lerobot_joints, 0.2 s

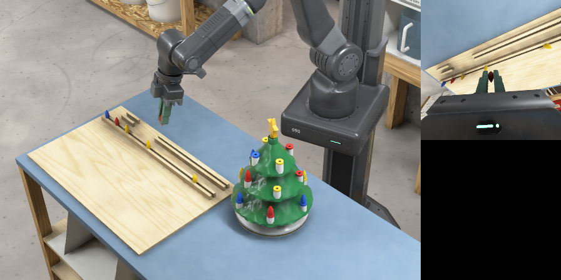R joints 31 34 85 -2 48 8, 488 -338 129, 18 -14 -97, 61 80 0, 12. Torso joints 479. Base. Camera 1756 582 1298, -67 -41 -63, -49 87 -4
{"j1.pos": 30.8, "j2.pos": 33.8, "j3.pos": 85.3, "j4.pos": -2.2, "j5.pos": 47.8, "j6.pos": 7.7, "grip.pos": 11, "t1.pos": 479.2, "forward.pos": 0.0, "left.pos": 0.0, "turn_left.pos": 0.0}

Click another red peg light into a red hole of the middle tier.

{"j1.pos": 25.3, "j2.pos": 28.6, "j3.pos": 89.6, "j4.pos": -4.9, "j5.pos": 48.8, "j6.pos": 17.7, "grip.pos": 0, "t1.pos": 479.2, "forward.pos": 0.0, "left.pos": -0.1, "turn_left.pos": 0.0}
